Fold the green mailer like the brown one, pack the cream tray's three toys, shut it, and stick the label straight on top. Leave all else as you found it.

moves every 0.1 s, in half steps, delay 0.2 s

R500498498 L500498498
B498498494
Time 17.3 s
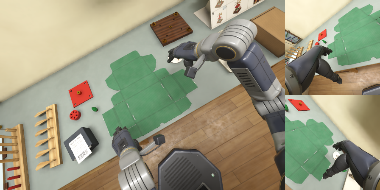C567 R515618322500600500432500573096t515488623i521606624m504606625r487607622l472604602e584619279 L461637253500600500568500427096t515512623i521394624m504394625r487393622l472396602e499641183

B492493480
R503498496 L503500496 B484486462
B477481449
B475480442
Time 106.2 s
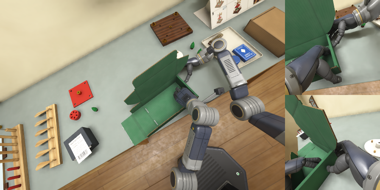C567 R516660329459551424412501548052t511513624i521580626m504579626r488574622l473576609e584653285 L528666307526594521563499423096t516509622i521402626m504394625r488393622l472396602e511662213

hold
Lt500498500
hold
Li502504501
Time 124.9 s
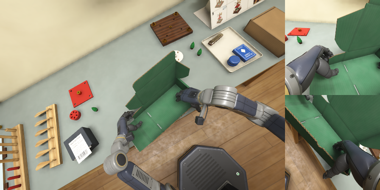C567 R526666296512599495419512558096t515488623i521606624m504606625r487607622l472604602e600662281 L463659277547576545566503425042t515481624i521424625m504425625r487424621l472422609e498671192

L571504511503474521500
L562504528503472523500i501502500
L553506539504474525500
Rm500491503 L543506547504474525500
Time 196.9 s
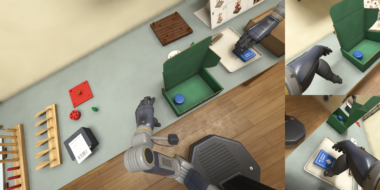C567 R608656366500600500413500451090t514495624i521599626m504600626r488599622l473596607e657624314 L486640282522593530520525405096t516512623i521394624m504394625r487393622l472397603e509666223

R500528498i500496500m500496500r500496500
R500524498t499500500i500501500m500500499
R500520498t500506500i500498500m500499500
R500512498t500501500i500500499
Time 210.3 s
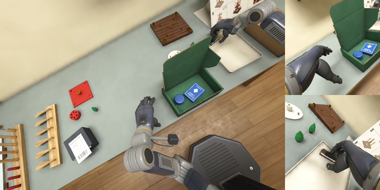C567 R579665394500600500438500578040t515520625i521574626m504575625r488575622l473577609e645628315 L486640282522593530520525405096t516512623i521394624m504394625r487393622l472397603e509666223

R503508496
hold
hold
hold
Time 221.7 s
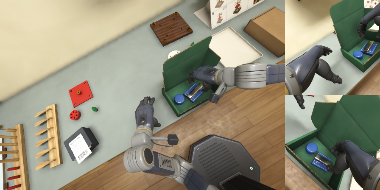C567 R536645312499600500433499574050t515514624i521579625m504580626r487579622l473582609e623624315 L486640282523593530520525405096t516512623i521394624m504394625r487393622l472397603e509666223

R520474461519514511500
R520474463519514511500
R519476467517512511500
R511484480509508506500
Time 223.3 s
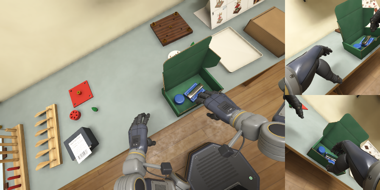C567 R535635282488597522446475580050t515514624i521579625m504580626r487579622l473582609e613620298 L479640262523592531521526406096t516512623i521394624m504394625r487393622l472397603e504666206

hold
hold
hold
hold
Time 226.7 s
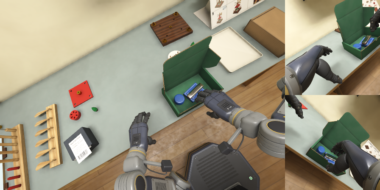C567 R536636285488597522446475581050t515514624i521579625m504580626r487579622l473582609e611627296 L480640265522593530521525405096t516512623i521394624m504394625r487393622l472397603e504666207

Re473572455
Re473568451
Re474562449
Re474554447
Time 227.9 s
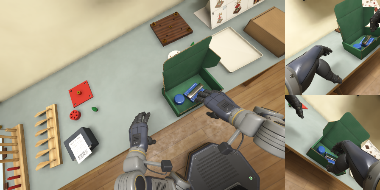C567 R535636284488597522446476581050t515514624i521579625m504580626r487579622l473582609e598654273 L480640265522593530521525405096t516512623i521394624m504394625r487393622l472397603e504666206

R504476523513506508500t500495500i500505500m500505500r500505500l500505500 L507484517506502503500t499489501i500510501m500506500r500505500l500504502
R507456548526510514500t500487500i500513500m500513500r500514500l500510499 L511470534511506506500t499482501i500517501m500513500r500512500l500510505
R510450554532512515500t500479500i500521500m500521500r500518500l500515496 L514466543511508508500t500483501m500513500r500512500l500510505
R510450554532514515500t500478499i500518500m500522500r500518500l500513495 L514466543511506508500t500486500i500513500m500513500r500511500l500511503
R506450554532512515500l500510495 L512464540513506506500t500494500i500507500m500512500r500512500l500511502
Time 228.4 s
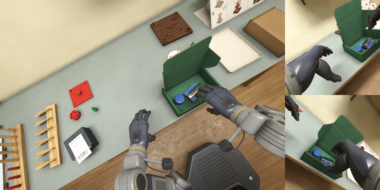C567 R536630292484592534452462579067t515506625i521588626m504588626r487589622l472590609e600653276 L481636270521592534517531406078t515499624i521408625m504403625r487402622l473404607e503664210

R506450554532512515500i500506498r500508500l499507496 L510464540513506506500t500495500i500506500m500512500r500512500l500507501
R508450554530514517500i500503499r500505500 L512466540513508508500t500495500i500505500m500505500r500510500l500505500
R508450554530512517500 L512468540513508508500t500500501i500501500
R506452554532512515500 L512466540513506506500t500490500i500506500m500501500
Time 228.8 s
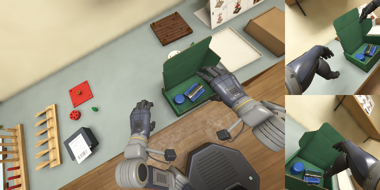C567 R537620303479581555464441572096t515488623i521603625m504606626r487603622l473600604e604652279 L483629279518590540511538408058t515490624i521417625m504416625r487415622l473416609e502661213

R501454557532512515500 L512466540513506506500t500498500i500502500m500503500
R488462565528512515500e518492515 L512466540513506508500t501490499i500506500
R470472572522510514500e507484517 L512466540513506508500t500503500i500499500
R452492575513506508500 L512466540513506506500t500503500
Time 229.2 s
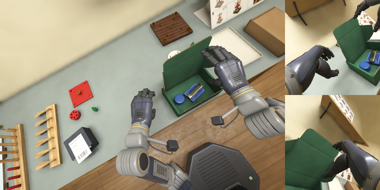C567 R537607319476561576480421557096t515488623i521606624m504607626r487607622l472601604e609651282 L485621290516586548503548413047t515483624i521422625m504420625r487420622l473419609e502657219

R440508570506502503500 L510470538511506506500
R453522543504498501500 L508476528509506506500
R475532514504498503500 L508484515
R497534491506500503500 L505492505504500501500
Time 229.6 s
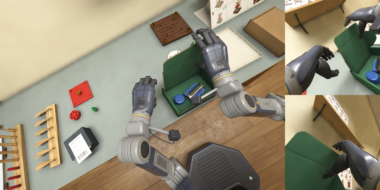C567 R527606333477553582486415551096t515488623i521606624m504607626r487607622l472601604e607648284 L487615298514583554497555416049t515485624i521421625m504421625r487420622l473419609e502654222

R511530480506500503500
R516524474504500503500l500502499
R516526476504500501500l499501499
R514528478504500501500
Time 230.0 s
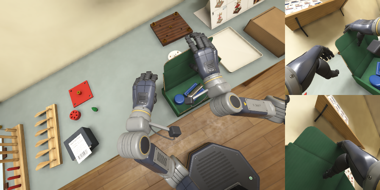C567 R525612333476548584487412546096t515488623i521607624m504607626r487607622l472604602e609653281 L488613300514581557495558418049t515485624i521421625m504421625r487420622l473419609e502653223

R514532478502500502500e520520489
R516542478504500503500i499494502
R516556478506500501500i499493503
R513572484506502501500i500491503l499497502
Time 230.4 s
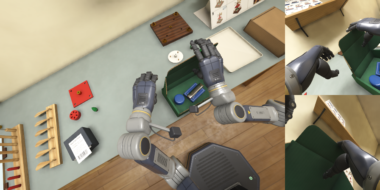C567 R529613326475543587488410541096t515488623i521611622m504607626r487607622l472607601e613657279 L488613300514581557495558418049t515485624i521421625m504421625r487420622l473419609e502653223

R509576491508502503500i500491503l499497502
R510560487512500504500i500493502l499499501
R515552480512500504500
R520536473508500503500i500496501
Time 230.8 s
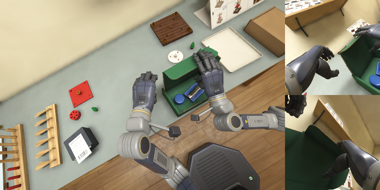C567 R531625322474536590490407535096t515488623i521604624m504607626r487607622l472604603e620665272 L487614301514581556495557418049t515486624i521421625m504421625r487420622l473419609e502653223

R525524468m501497500l500501499 L502498498
R537500459498502500500i500490503m501495500e523516481
R549476449i500488503
R555462444i499488503m499496500l501500500
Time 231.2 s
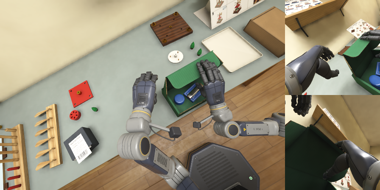C567 R535630316473530592492405529096t515488623i521609623m504610625r487608622l471603603e625669268 L488613300514581557495558418049t515486624i521421625m504421625r487420622l473419609e502653223

R551460443i499491502m499499500l501499501
R532474465i499493502m500501500
R510492487500500500500i499494501l500501500
R502498498i500506499
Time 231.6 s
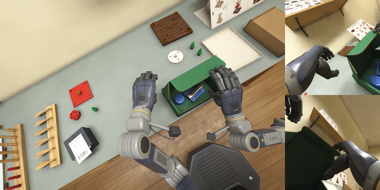C567 R546623304474531591492405530096t515488623i521596626m504605625r487607622l472604602e629673263 L488613300514581556495558418049t515486624i521421625m504421625r487420622l473419609e502653223

Ri501511497
Ri501511497
Ri500506498
Ri500503500 L503498496
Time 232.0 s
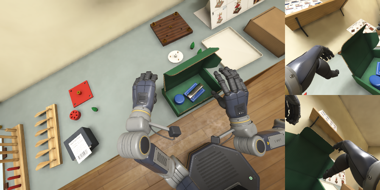C567 R546622303474531591491405530096t515488623i521599626m504606625r487607622l472603603e629673262 L488613300514581556495557418049t515486624i521421625m504421625r487420622l473419609e502653223

L503496494
R500498498 L503494492
hold
hold
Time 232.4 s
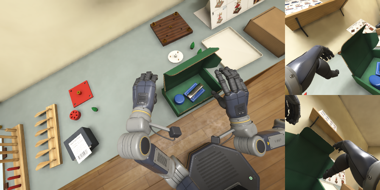C567 R546622303474531591491405530096t515488623i521606624m504606625r487607622l472603603e628673263 L488613300514581556495557418049t515486624i521421625m504421625r487420622l473419609e502653223

R506500501498498500500t500501500i500499500m500498500r500499500l500499501 L502500500
R526496516491488494500t500509501i500491501m500490500r500491500l500492504 L503504505
R550494532481478489500t500512501i500485501m500487500r500488500l500491505e557510483 L505508509
R561490536478474488500t500515501i500486501m500487501r500489500l500492504e565506486 L506510511
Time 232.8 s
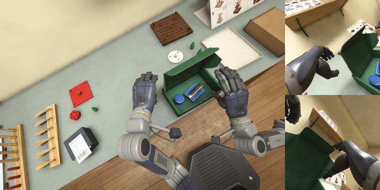C567 R547622304472533590490406531096t515489623i521604624m504605625r487606622l473603603e631673261 L488613300514581557495558418049t515486624i521421625m504421625r487420622l473419609e502653223

R561488536478472488500t500513500i500488500m500487500r500489500l500491503e561496497 L504510513
R557488535480472489500t500513500i500488500m500488500r500489500l500488502e562484518 L502510512
R551490534480472489500t500502500i500501500m500497500l500494501e569468537 L502512512
R545492537478474488500t500507500i500498500m500499500r500492500l500495500e577450551 L504512513
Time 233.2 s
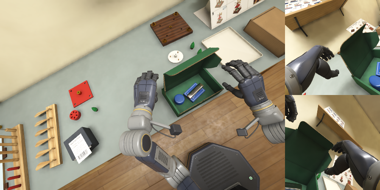C567 R559621312460550577474413543066t515506624i521587626m504587625r487591622l473590609e645673261 L488615302514581557495558418049t515486624i521421625m504421625r487420622l473419609e503654223

R538490542478472488500t500502500i500497500m499498500r500498500 L504510511
R524490550480470489500t500504500i500496500m500495500r500496500l500497500 L502510510
R509486556480470489500t500502500i500496500m500495500 L502510510
R489482567480470489500t500505500m500499500 L502510510
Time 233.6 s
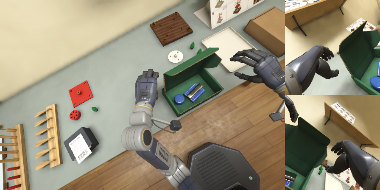C567 R567620320452563561459422548057t515512624i521583626m504584625r487582622l473583609e659663270 L489617305514581556495557418049t515486624i521421625m504421625r487420622l473419609e504655223

R472480577479468491500t500501500m500499500 L500510510
R463480581481468491500t500503500i500498500m500498500 L500510512
R457482578483470491500t500499500i500499500m500499500 L502510510
R448508550487476494500 L506510511
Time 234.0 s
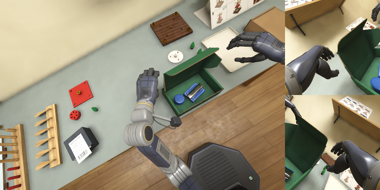C567 R565616337446576536440436547050t515515624i521579626m504580625r487580622l473582609e667638287 L489620308514581556495557418049t515486624i521421625m504421625r487420622l473419609e505656223

R437544514490484496500i500501500 L508508511
R436550484494492497500e462514510 L522506516500500500500
R439528466e470506509 L541506521
R451510462e479502507 L550502518
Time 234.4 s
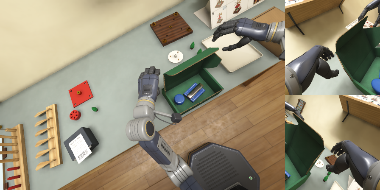C567 R553621345446582520430443542050t515514624i521579626m504579625r487580622l473582609e658634293 L491622312514581556495557418049t515486624i521421625m504421625r487420622l473419609e507657223

R467504466e483504503 L543500509
R485506467e492508499 L533504493
R502510464e507514491 L526510478
R514514462e519520485 L521514467
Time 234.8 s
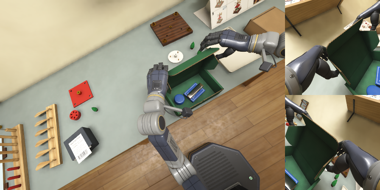C567 R545623339446582520429443542051t514514624i521579626m504579625r487580622l473582609e655634294 L499623315514582556495557418051t514487624i521421625m504421625r487420622l473419609e510658224

R521520459t503501500e523526479 L523520459t503498500
R523528457e526534474 L521528455
R525534455t503501500i500499500e525538470 L521534455
R525542459500498500500e524540465 L519542458
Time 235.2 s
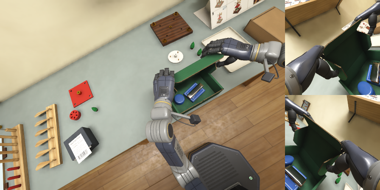C567 R548627330446582520430443542051t514514624i521580626m504579625r487580622l473582609e660640289 L505627308514581556495557418050t514486624i521420625m504421625r487420622l473419609e515665218

R522548465e522540461 L514548462498502500500
R520548473497500493500 L510548465492502501500t501500500
R520546479494500487500i500497499 L505546470486502502500t501500501i499502500
R517536484489498478500 L500536476475502502500i499503500
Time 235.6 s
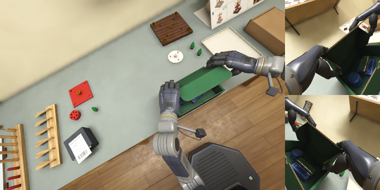C567 R553637322446582519429443542051t516514624i521581626m504579625r487580622l473582609e665648281 L509637299514582556495557418050t515485624i521419625m504421625r487420622l473419609e520672208

R514524490485496469500t500500501 L499524482467502505500i499504500
R509518491483496467500i500497500 L500518488463502506500
R507514491483496467500t499500500 L502516490463504504500t499500499i500504500
R504496501488498474500i500497500 L496502497471502504500i500504500
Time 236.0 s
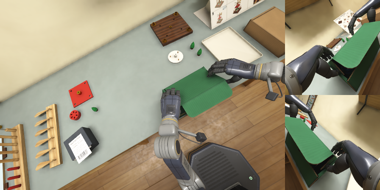C567 R557644319461592511420461545051t516514625i521580625m504579625r487580622l473582609e665642286 L509644294512592538492539408050t516485625i521419625m504421625r487420622l473419609e517669212

R504472515494500485500 L487486506481502503500
R503446531498500498500i500500501e490456523 L477468517494502501500
R502428541503502509500i500502501e495460517 L468456525502500498500
R505412533507510509500i500502500e498458516 L463468531502498490500
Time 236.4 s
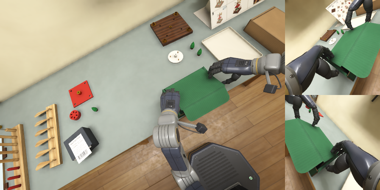C567 R558642321476597503414477546049t515514624i521577625m504580625r487580622l473582609e662631292 L507644294511597520489521403049t515485624i521422625m504421625r487420622l473419609e511662220

R507400519509520507500e495446517 L462490533495496479500
R507394509509526506500e495436517 L464506533492496474500i500499500
R503394505508528503500e487426518 L469516532490496474500i500498500
R480414487508530503500e471428520 L471520532490496474500
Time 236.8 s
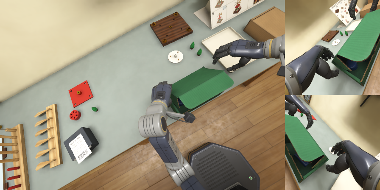C567 R559625327471595509419471552050t515514624i521579625m504580625r487580622l473582609e661623295 L501639300518597519492520402048t515485624i521423625m504421625r487420622l473419609e507656224

R447442463508528503500e444432524 L471520532488496474500i500498500
R424472445506524499500e422442522 L469522530488496474500
R413494438506520499500e404450517 L471526530490496474500
R411504435504518499500e397456510 L482538524491496478500
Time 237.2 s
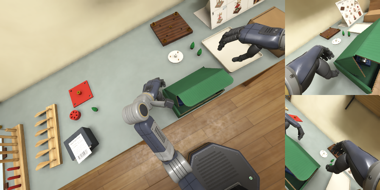C567 R552605324472594522435465567050t515514624i521579625m504580625r487580622l473582609e650604301 L494644308540591510499511401049t515485624i521421625m504421625r487420622l473419609e504648229

R411504435504518499500e391456501 L496548515494496487500
R411504437504518499500e382460490 L509556506497498493500
R415502438504518501500e384466480 L516556501
R444500457504512501500 L512538498
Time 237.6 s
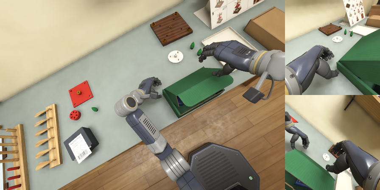C567 R535606312477593528443464574050t515514624i521579625m504580625r487580622l473582609e632596302 L491651313552585505502505400049t515485624i521421625m504421625r487420622l473419609e503647230

R480498483
hold
hold
R502500498
